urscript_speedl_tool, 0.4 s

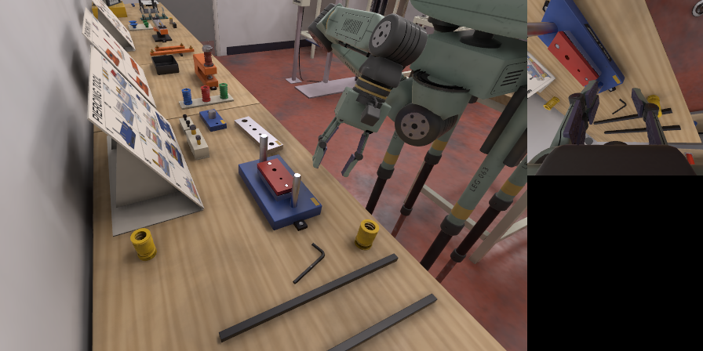R 156 354 474, -31 93 -18, 94 28 -20, 55. Base. Camera 477, 2 64 77, 100 -3 0

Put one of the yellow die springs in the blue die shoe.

speedl(in_tool([-0.126, 0.126, 0.040, -0.24, -0.01, 0.65]), a=5)
rq_move(139)
set_base([0.000, 0.000, 0.000])
